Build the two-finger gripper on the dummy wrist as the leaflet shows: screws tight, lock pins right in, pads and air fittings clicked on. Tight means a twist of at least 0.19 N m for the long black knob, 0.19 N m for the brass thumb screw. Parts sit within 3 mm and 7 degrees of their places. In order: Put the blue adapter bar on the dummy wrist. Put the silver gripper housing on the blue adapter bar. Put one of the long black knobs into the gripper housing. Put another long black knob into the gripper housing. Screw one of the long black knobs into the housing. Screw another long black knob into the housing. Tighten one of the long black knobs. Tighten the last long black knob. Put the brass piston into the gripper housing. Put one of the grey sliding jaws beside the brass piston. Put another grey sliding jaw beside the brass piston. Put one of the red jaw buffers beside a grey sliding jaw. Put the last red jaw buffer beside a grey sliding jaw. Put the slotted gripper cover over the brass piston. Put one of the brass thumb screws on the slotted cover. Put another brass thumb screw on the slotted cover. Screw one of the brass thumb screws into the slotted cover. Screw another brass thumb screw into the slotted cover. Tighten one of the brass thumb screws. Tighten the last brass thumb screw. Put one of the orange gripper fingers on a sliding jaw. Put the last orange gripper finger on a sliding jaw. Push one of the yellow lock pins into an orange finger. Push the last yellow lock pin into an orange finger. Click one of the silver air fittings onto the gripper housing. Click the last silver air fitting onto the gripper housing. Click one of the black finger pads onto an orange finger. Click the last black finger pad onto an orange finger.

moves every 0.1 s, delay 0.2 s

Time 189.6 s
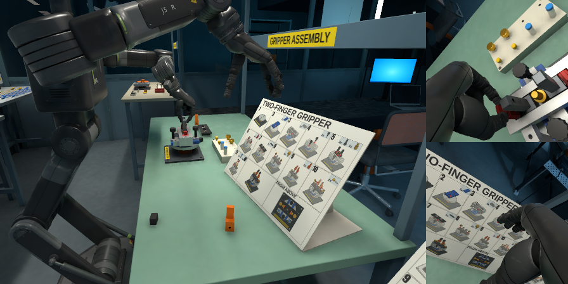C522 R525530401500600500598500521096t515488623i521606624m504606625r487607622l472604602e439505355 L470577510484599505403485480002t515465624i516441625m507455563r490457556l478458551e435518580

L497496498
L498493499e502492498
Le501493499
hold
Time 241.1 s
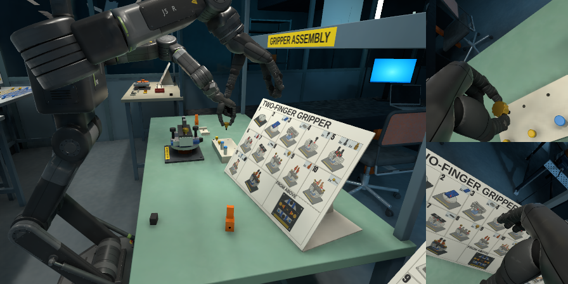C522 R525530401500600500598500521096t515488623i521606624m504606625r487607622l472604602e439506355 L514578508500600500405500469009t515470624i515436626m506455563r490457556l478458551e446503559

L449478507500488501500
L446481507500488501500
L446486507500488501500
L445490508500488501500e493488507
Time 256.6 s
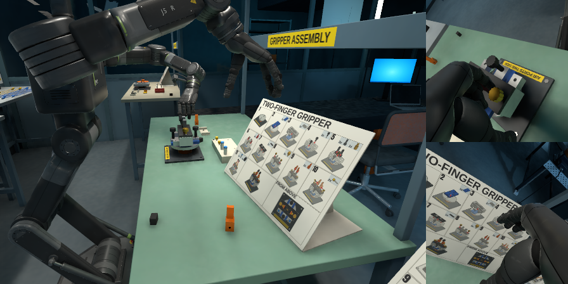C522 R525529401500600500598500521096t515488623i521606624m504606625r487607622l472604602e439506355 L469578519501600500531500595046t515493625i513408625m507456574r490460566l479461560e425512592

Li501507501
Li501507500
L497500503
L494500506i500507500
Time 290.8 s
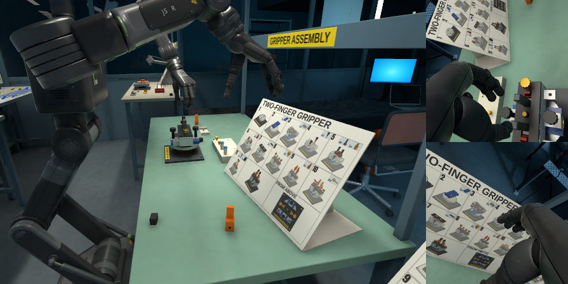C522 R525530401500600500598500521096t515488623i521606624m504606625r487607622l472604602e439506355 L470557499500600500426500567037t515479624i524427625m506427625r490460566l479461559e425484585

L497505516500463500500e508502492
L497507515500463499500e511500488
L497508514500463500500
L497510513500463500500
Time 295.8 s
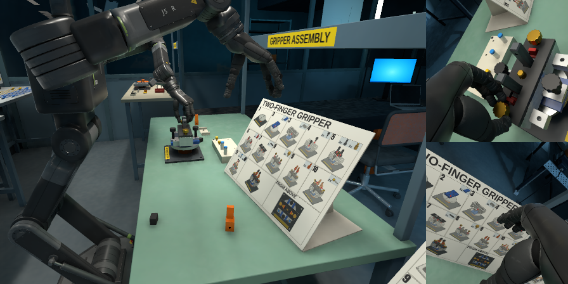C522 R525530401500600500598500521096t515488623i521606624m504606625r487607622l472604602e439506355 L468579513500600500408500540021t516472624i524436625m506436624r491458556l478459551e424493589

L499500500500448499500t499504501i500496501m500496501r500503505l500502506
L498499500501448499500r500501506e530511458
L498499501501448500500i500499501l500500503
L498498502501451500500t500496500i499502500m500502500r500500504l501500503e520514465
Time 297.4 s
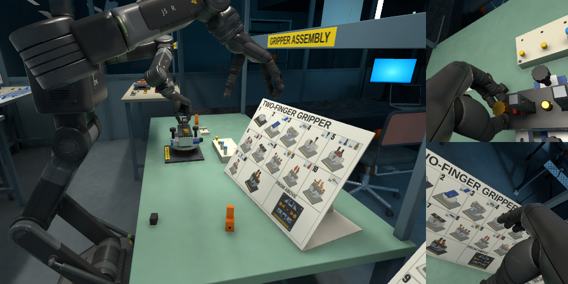C522 R525530401500600500598500521096t515488623i521606624m504606625r487607622l472604602e439506355 L468579512500600500412500452015t516468624i523439625m505439624r490460560l479460554e439501573

L500499501499552500500e469487533
L500499501499549499500t502469486r499499499l500499499
L501498500499533499500
L500498500499515499500t499469486m501511495r500499499l500499499
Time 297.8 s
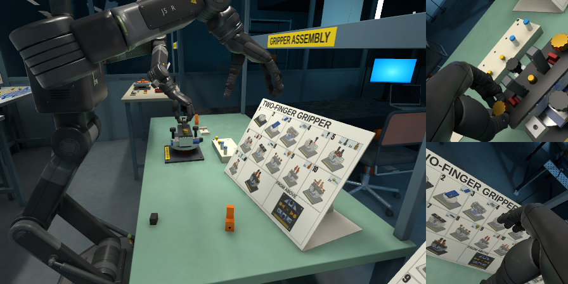C522 R525530401500600500598500521096t515488623i521606624m504606625r487607622l472604602e439506355 L468579513499600500402499519014t517468624i523438625m505439624r490459558l479460552e427496587

hold
L500499499500501499500
Lt498469486r499499499
hold
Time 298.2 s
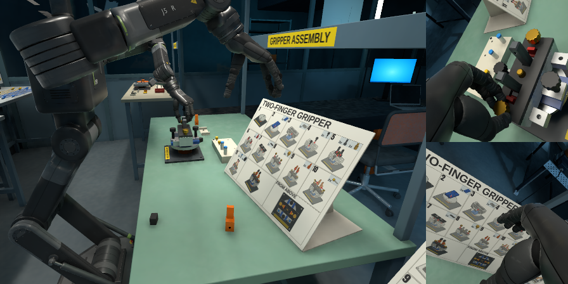C522 R525530401500600500598500521096t515488623i521606624m504606625r487607622l472604602e439506355 L468579513500600500411500546014t518468624i523438625m506440624r490459557l478459551e423494591

Lt498484495i499508498m500505498r500499500
L500498499t501500500i500501500m500501500r501501500
Lt500501500i500499500m500499500
Lt500501500i500498500m500498500
Lt500500499i500497500m500497500
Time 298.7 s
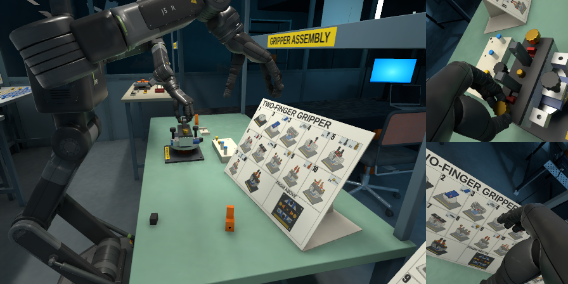C522 R525530401500600500598500521096t515488623i521606624m504606625r487607622l472604602e439506355 L468579513500600500412500547016t518470624i523438625m506439624r490458556l478458551e423494591

Lt500501499i500497500m500497500
Lt499505499i500494500m500494500r499500503l500501503
Lt498506500m500494501r500501504
Lt497504500m500495501r500501507l501502504
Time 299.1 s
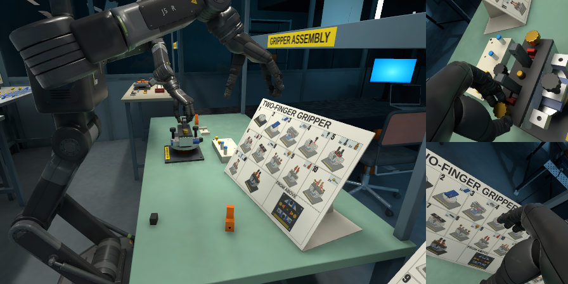C522 R525530401500600500598500521096t515488623i521606624m504606625r487607622l472604602e439506355 L468578512500600500412500547022t518473624i523435625m506436624r491459556l478459551e423494591

L498499501500496500500t498501501l501501504
L498500502500478501500i501499500r500500504l500500503e509507493
L498500502500457500500m500499500l500500503
L499500501500444500500r500500502e532515467
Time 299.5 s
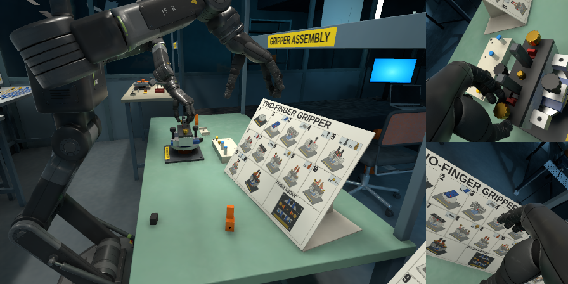C522 R525530401500600500598500521096t515488623i521606624m504606625r487607622l472604602e439506355 L468578512500600500411500546033t516478624i523430625m506430625r491460563l479461556e423494590

L499499500500439499500
L500499500501439499500l500500501e536512452
L499499501501443499500t500496499i500502500m500502500
L498499501501462500500t500490499i500508500m500508500
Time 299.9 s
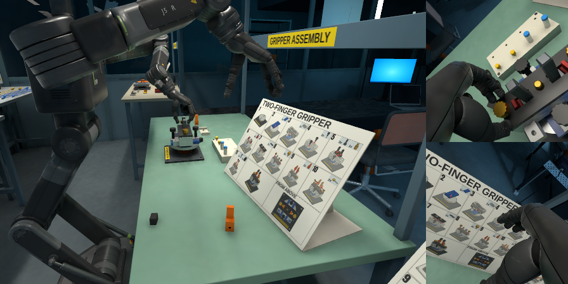C522 R525529401500600500598500521096t515488623i521606624m504606625r487607622l472604602e439506355 L468579513499600499402499481033t515478625i524430625m506430625r491460565l479461559e434499581

Lt500488500i500511500m500511500
Lt500498500i499501500m500501500
Lt501490497i499502499m500502498r499500499l500500499
Lt502477491i498507497m500507495r500500497l500500497
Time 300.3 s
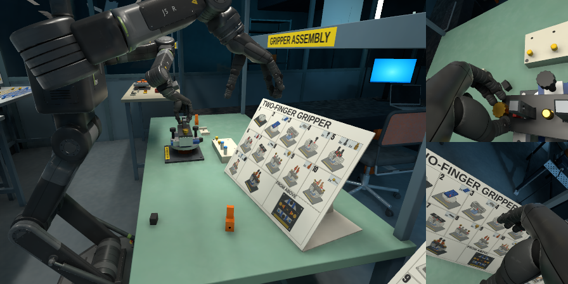C522 R525530401500600500598500521096t515488623i521606624m504606625r487607622l472604602e439506355 L468579512500600500425500433020t515471624i524436625m506436625r491460566l479461559e441504570

L500499501500503500500t502472489i498511496m500511495r500500497l501500497
L501499501500522500500t502472487i498512495m500511495r500500497e492490513
L501499502500543500500t503473488r500500497l501499498
L501498501499557499500t503470487i499514495m499512495l500500498
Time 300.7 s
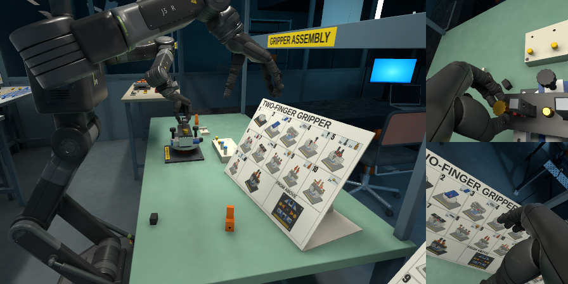C522 R525530401500600500598500521096t515488623i521606624m504606625r487607622l472604602e439506355 L467579512500600500425500434016t516468623i523437625m506438623r490460563l479460557e441504570

L501498501499561499500t501471488r500500497l500500498e464487546
L501498500499562499500m500511496r500500497l500500498
L501498499500558499500t496471487i498515495l500499498e470482527
L500497498499539499500
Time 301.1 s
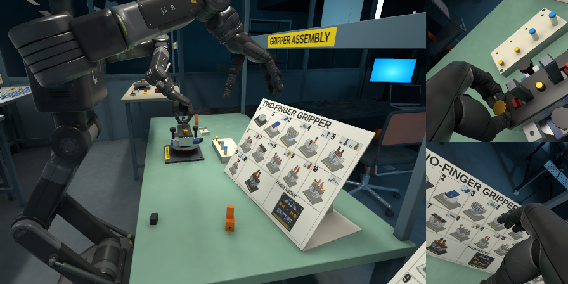C522 R525530401500600500598500521096t515488623i521606624m504606625r487607622l472604602e439505355 L467579513499600500400499494014t521467623i523437624m505440623r490460560l479460554e431499584

L500497498499518499500t491472488i497516495m500508496r500499498l500499498
hold
Lt488473488l500499499
Lt487473488r499498499
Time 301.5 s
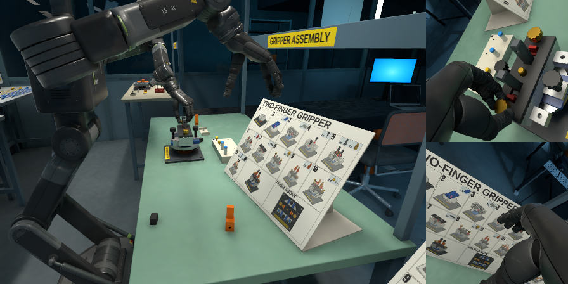C522 R525529402500600500598500521096t515488623i521606624m504606625r487607622l472604602e439506355 L468579513500600501411499545011t526466623i523436625m505442623r491460558l479459552e423494591

Lt495486495i499509497m501504498r500499500
Lt501500500i500501500m501500500r500501500l500501500
Lt500501500i500499500m500499500
L499497497t499501500i500498500m500498500r500501500
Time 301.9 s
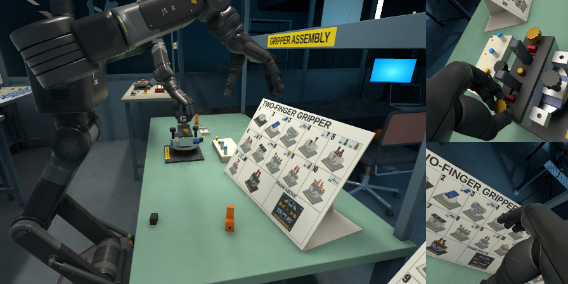C522 R525530401500600500598500521096t515488623i521606624m504606625r487607622l472604602e439506355 L468579513500600500411499546012t525466623i523436625m505442623r490458556l478458551e423494591

Lt498501500i500498500m500497500
L498498499500501500500t499501500i500497500m500497500
Lt495507500i500494500m500491500r500500503l501501502
Lt492508500i501496500m501489501r500501504l501501505
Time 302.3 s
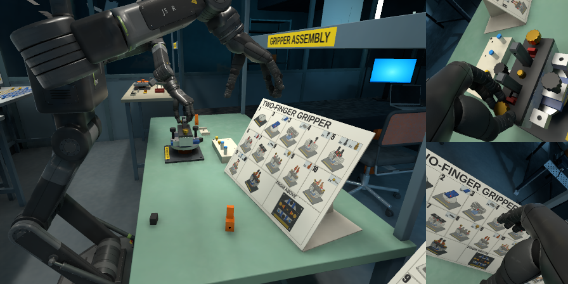C522 R525530401500600500598500521096t515488623i521606624m504606625r487607622l472604602e439506355 L468579512500600500411500546017t526469624i523434625m505440624r491460556l478459551e423494590

Lt492506500m501492501r500500507l500500504
Lm501497501l500501503
Lt497501501r500500503l500500502
L499495501r500500502
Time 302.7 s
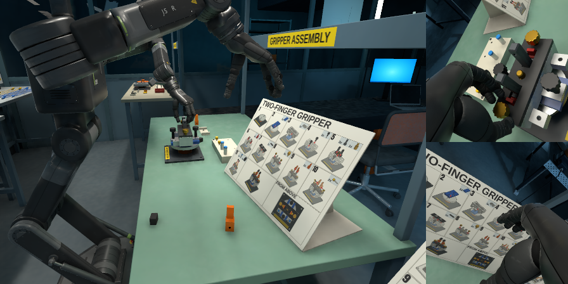C522 R525530401500600500598500521096t515488623i521606624m504606625r487607622l472604602e439506355 L468578512500600500412500547032t518477624i524430625m506429625r491460562l478460555e423493590

L499487501l500500502
L499485501r499500502l501501502
Ll500500502
L498497501
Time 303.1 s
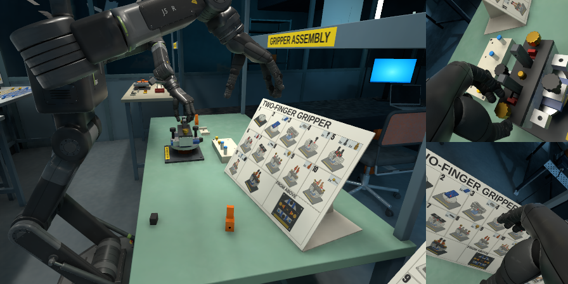C522 R525530401500600500598500521096t515488623i521606624m504606625r487607622l472604602e439506355 L468577512500600500412500547033t516477625i524430625m506429625r491460565l478460557e423492591

Lr500499500l500500501
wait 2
Lt499503501i499495502m500504498
Lt499514502i497483503m499516487
Lt499526500i494473500m499524470
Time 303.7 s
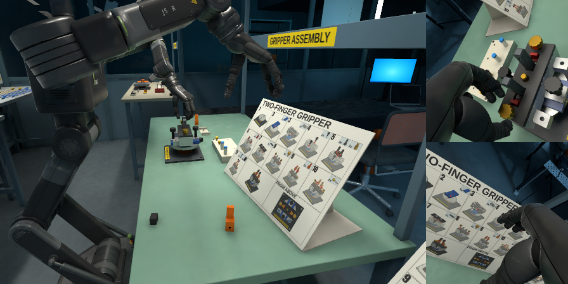C522 R525530401500600500598500521096t515488623i521606624m504606625r487607622l472604602e439506355 L468574513500600500412500547033t516477625i524430625m506429625r490460566l478461560e422490591

Lt500528498i494474497m500522456
Lt500522497i494481496m501512468
Lm501503483
Lm501501494
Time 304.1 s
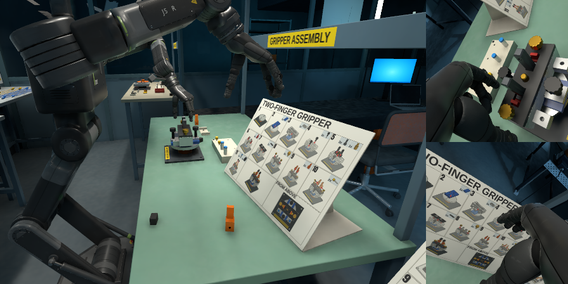C522 R525530401500600500598500521096t515488623i521606624m504606625r487607622l472604602e439506355 L468574513500600500412500547057t515501626i519404626m505454594r490460566l478461560e422490591

Lm500499495
hold
L499498502
L500495511500499499500
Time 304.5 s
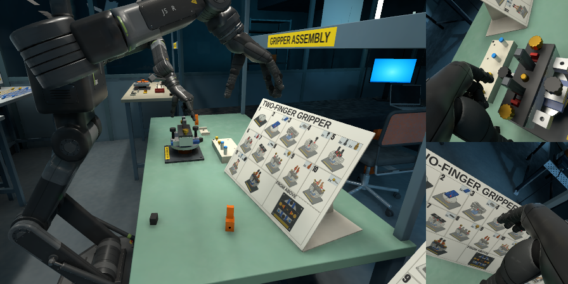C522 R525530401500600500598500521096t515488623i521606624m504606625r487607622l472604602e439506355 L468574512500600500412500547071t515512623i515394624m506457576r490460566l478461560e422490591

L501493523501497499500t500492502i500503501
L502493539502494499500t500487502i500508502e472506524
L503496549503492499500t500484501i500512502e465516531
L504498557503490498500t500488500i500515501e459523533
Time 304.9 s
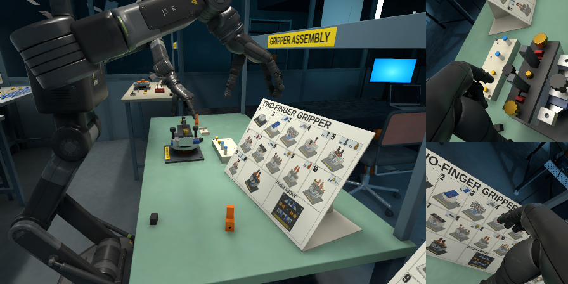C522 R525530401500600500598500521096t515488623i521606624m504606625r487607622l472604602e439506355 L468573516501600501411500545070t515511623i515395624m506456574r490460566l478461560e419490593

L504500559504489498500t500491500i500511500e461517526
L504501559505488498500t500489500i500510500e462516522
L504501559505488499500t500486500i500510500e464516518
L505501560505489499500i500511500
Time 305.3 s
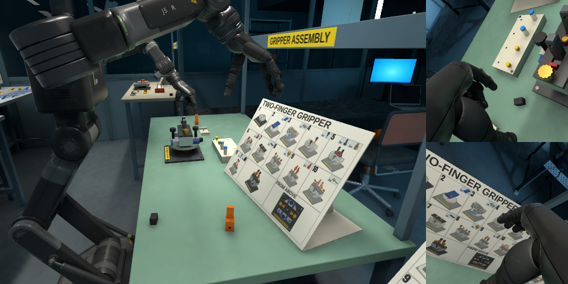C522 R525529401500600500598500521096t515488623i521606624m504606625r487607622l472604602e439506355 L470572537502600505406500534045t515494625i515411626m506456574r490460566l478461560e404496604

L505501560505489499500t500491500i500511500
L504502559505489499500t500500499i500503499
L505502559505488499500t501488497i501514497m500500498r500500498l500500498
L505502558505489499500t501499500i500504500m500500501r500500501l501500500
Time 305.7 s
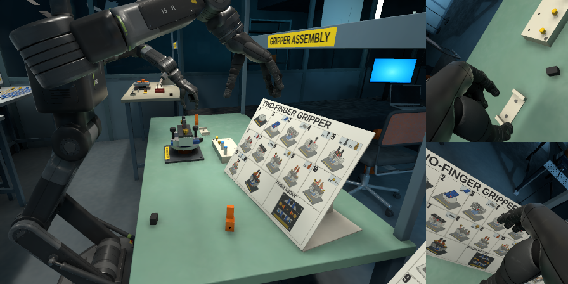C522 R525530401500600500598500521096t515488623i521606624m504606625r487607622l472604602e439506355 L472573561502599512402500519025t515480625i515424626m506456574r490460566l478461560e390502610

L505504559505489499500t501493499i501508499m501500500r500500499l501500500
L505508558505489500500t501483496i502517496m500500498r500500498l500499498
L505514556505488500500t499502501i499498501m500500501r500500501l500500501
L505521549504489500500r500500501l500500501
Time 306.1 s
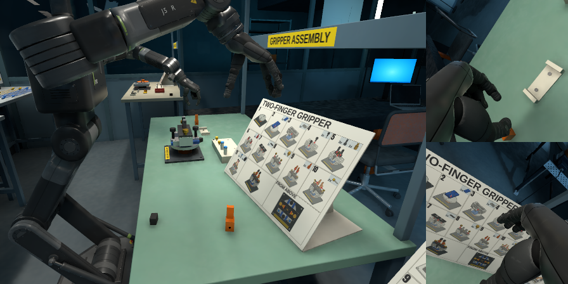C522 R525530401500600500598500521096t515488623i521606624m504606625r487607622l472604602e439506355 L473574584501598518400500504016t516475624i516431625m506456574r490460566l479461559e382505612

L504528540504490500500m500500502r500500502
L502531525503493500500
L501529513503495500500
L500518504
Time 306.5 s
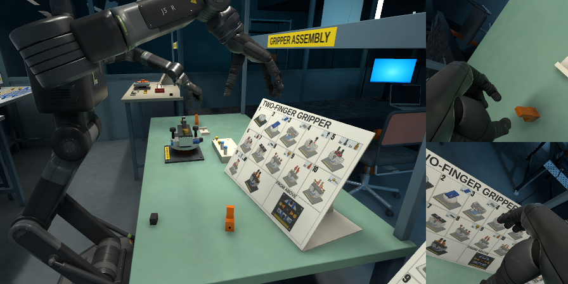C522 R525529401500600500598500521096t515488623i521606624m504606625r487607622l472604602e439506355 L475582604497597523401500489017t515476624i515431626m506456574r490460566l479461560e381507613

hold
hold
hold
hold
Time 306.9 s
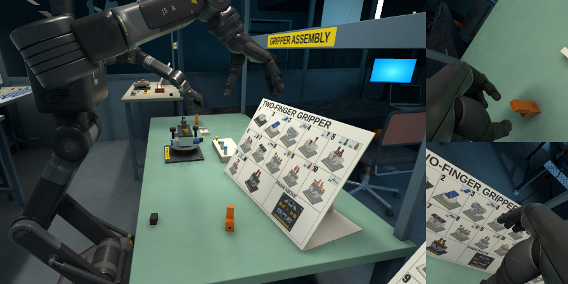C522 R525530401500600500598500521096t515488623i521606624m504606625r487607622l472604602e439506355 L475591608496597525401500484019t514477625i515430626m506456574r490460566l479461560e384510612

L499499500
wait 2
L500492496
L500488493
L501494491500501499500
L500506493
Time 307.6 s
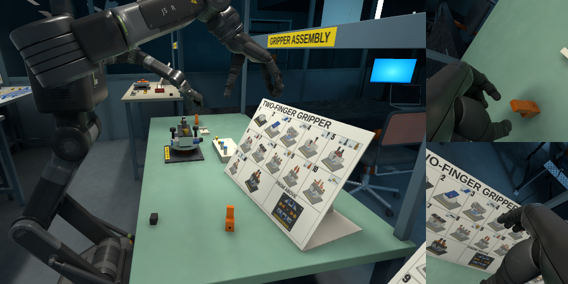C522 R525530401500600500598500521096t515488623i521606624m504606625r487607622l472604602e439506355 L475590607496597525401500484019t514477625i515430626m506456574r490460566l479461560e384510612

L500509495500501500500
hold
hold
hold
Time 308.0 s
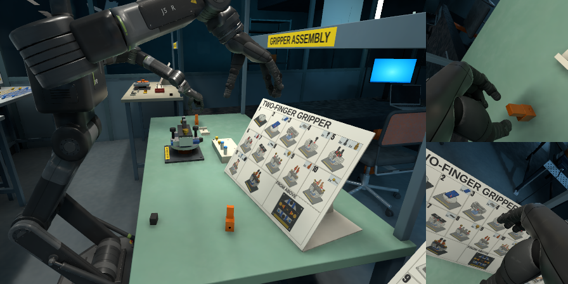C522 R525530401500600500598500521096t515488623i521606624m504606625r487607622l472604602e439506355 L476590604497597526401500485019t514477625i515430626m506456574r490460566l479461560e385510612

L499509500
L499518500
L499522500e509505498
L500518500t501495500i500505500e508503498
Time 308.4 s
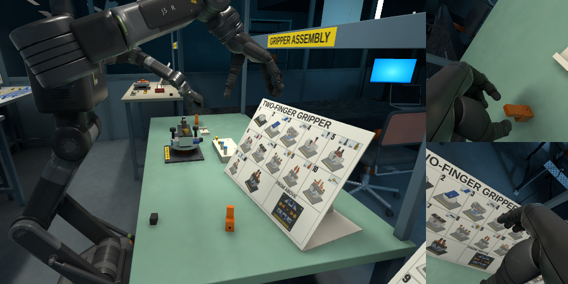C522 R525529401500600500598500521096t515488623i521606624m504606625r487607622l472604602e439506355 L476593604496597525401500485019t514477625i515430626m506456574r490460566l479461560e386510612

L499513500t501494499i501506499
L499509500500499500500t501496500i500504500
L499505500t500499500i500501500
hold
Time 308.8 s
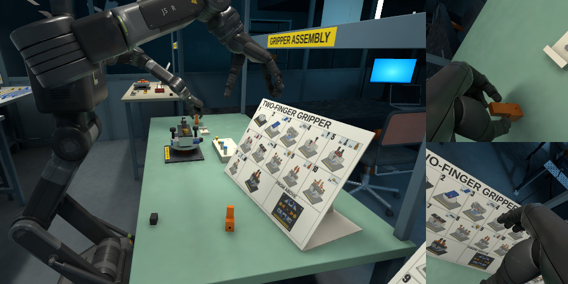C522 R525530401500600500598500521096t515488623i521606624m504606625r487607622l472604602e439506355 L476600605496597526401500485012t515473624i516434625m506456574r490460566l479461560e389512611

hold
Lt500497500i500504500
Lt500495500i500506500
Lt500495500i500507500
Lt500495500i501507500
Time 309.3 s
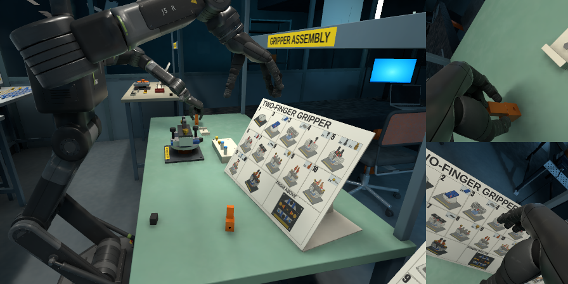C522 R525530401500600500598500521096t515488623i521606624m504606625r487607622l472604602e439506355 L476601604496597526401500485011t515472625i515435626m506456574r490460566l479461560e389513611

L499498500t500497499i501505499
L499496500t501492497i502509496m500500498r500500498l500500499
L499494500t501486495i502514494m500500497r500500497l501500497
L499488500t501484495i502514495m500500497
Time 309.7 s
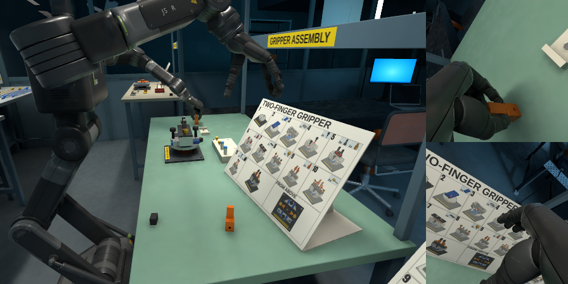C522 R525530401500600500598500521096t515488623i521606624m504606625r487607622l472604602e439506355 L476601604496597526401500485006t515469625i516439627m506456574r490460566l479461560e389513611

L499483500m500500497r500500497l501499497
L500477500m500500497r500500497l501500498
L499476500t502486496i502514495m500500497l500500498
L499482500m500500497r500500497l500500498
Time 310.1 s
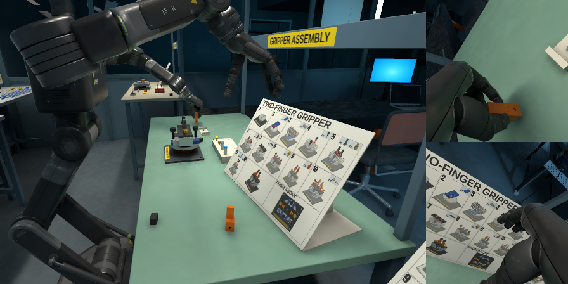C522 R525530401500600500598500521096t515488623i521606624m504606625r487607622l472604602e439506355 L476597604496597526401500485005t515468624i516440626m506456571r490460563l479461557e388512612

L499492500
Lm500500497r500499497l500499498
hold
hold
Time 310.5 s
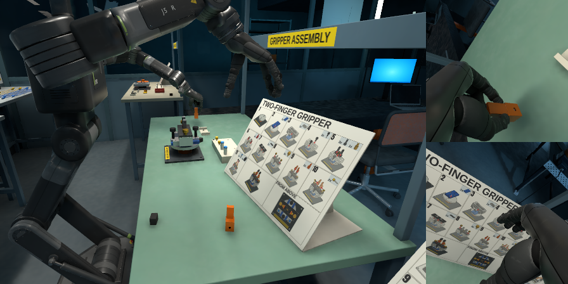C522 R525530401500600500598500521096t515488623i521606624m504606625r487607622l472604602e439506355 L476590604496597526401500485005t515468624i516441625m506456568r490460560l479460554e385510612

L499487499m500500497r500499498l500499498
L499473496
L499458488e492487501
L498453478501500500500m500499499r499499499e496486500
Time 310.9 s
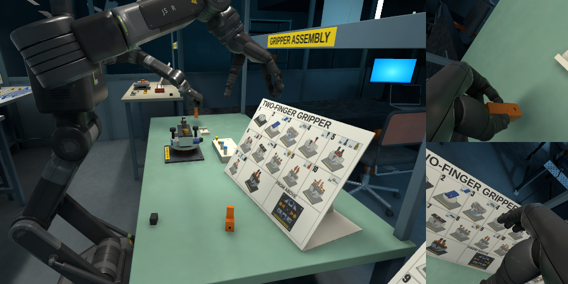C522 R525530401500600500598500521096t515488623i521606624m504606625r487607622l472604602e439506355 L476588604496597526401500485005t515468624i516441625m507456564r490459557l478459552e385510612

L497455465e504486498
L496463455501499501500e512485496
L496471446501499500500
L496480443
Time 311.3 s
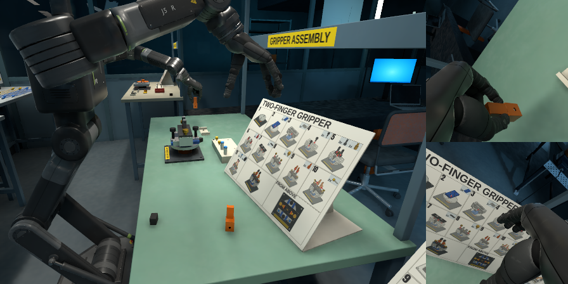C522 R525530401500600500598500521096t515488623i521606624m504606625r487607622l472604602e439506355 L475571594496596526401501485005t515468624i516441625m507455563r490458556l478459551e383505612

L496486440501499500500
L495491440e541485483
L495493438
L495493439501499500500
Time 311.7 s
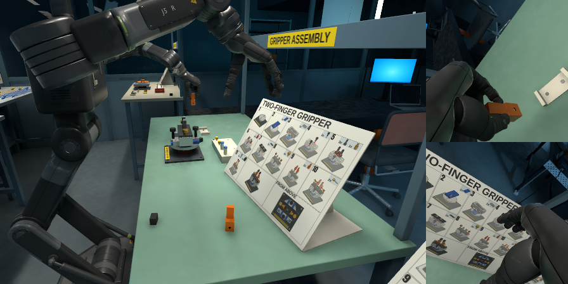C522 R525529401500600500598500521096t515488623i521606624m504606625r487607622l472604602e439506355 L474564572496596528401501483005t515468624i516441625m507455563r490458556l478458551e393500609

L495493439
L495493440e549488462
L495492439e547487458
L495492440501499501500e546489453
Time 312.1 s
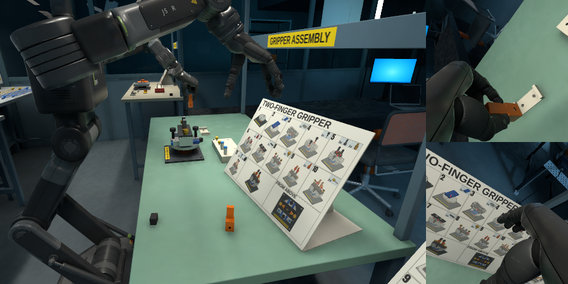C522 R525530401500600500598500521096t515488623i521606624m504606625r487607622l472604602e439506355 L473561548496596529402501482005t515468624i516441625m507455563r490458556l478458551e412495600

L494493440e543492449
L494494440e539494445
L495495443e532494447
L495497447500499500500
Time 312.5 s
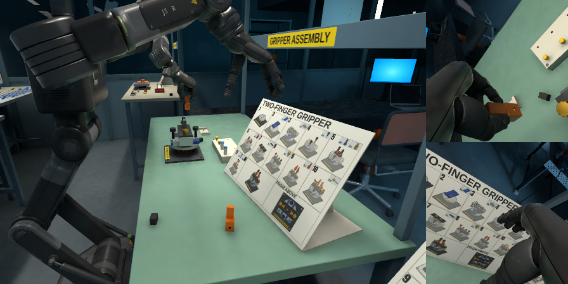C522 R525530401500600500598500521096t515488623i521606624m504606625r487607622l472604602e439506355 L472559524495595530402501481005t515468624i516441625m507455563r490458556l478458551e430491582

L495501457
L496503466
L498503482
L498501494
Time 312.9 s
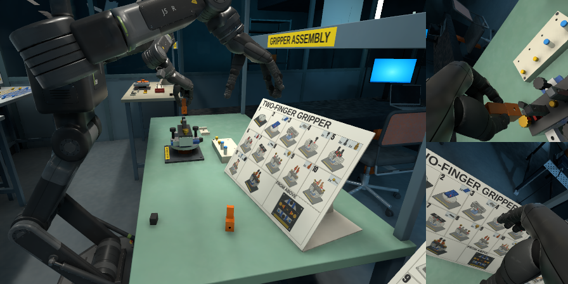C522 R525530401500600500598500521096t515488623i521606624m504606625r487607622l472604602e439506355 L470559502494595530402501480005t515468624i516441625m507455563r490458556l478458551e443490559

hold
hold
hold
hold
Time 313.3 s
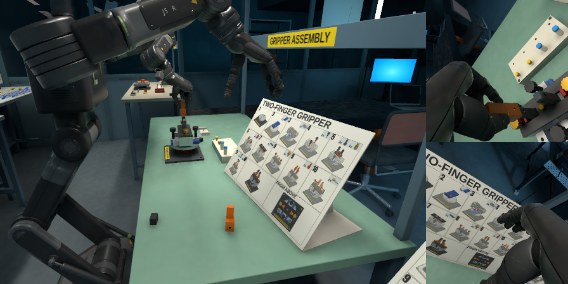C522 R525530401500600500598500521096t515488623i521606624m504606625r487607622l472604602e439506355 L470559501494595530402500480005t515468624i516441625m507455563r490458556l478458551e444491558

L500500500501499499500
L500501501502498499500
L499502501502498499500
L499503501
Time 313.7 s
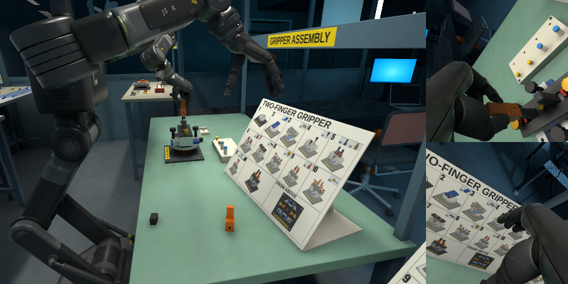C522 R525530401500600500598500521096t515488623i521606624m504606625r487607622l472604602e439506355 L470560501495595531402501479005t515468624i516441625m507455563r490458556l478458551e444491557

L499503501
L499503501
hold
hold
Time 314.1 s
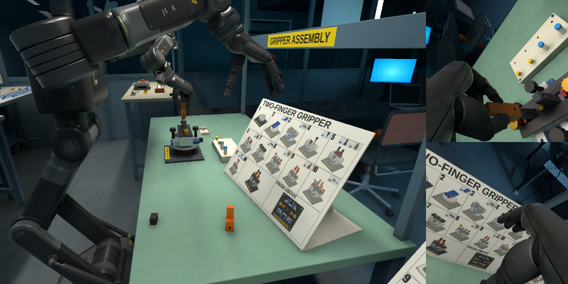C522 R525530401500600500598500521096t515488623i521606624m504606625r487607622l472604602e439506355 L471561501495595532402502478005t515468624i516441625m507455563r490458556l478458551e445491556

hold
hold
hold
hold
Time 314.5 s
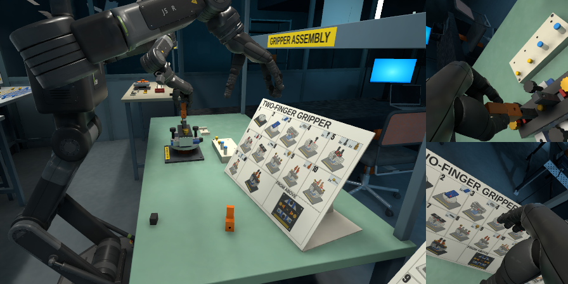C522 R525530401500600500598500521096t515488623i521606624m504606625r487607622l472604602e439506355 L471561501495595532402502478005t515468624i516441625m507455563r490458556l478458551e445492556

L498499502
hold
hold
hold
L499502500502500499500
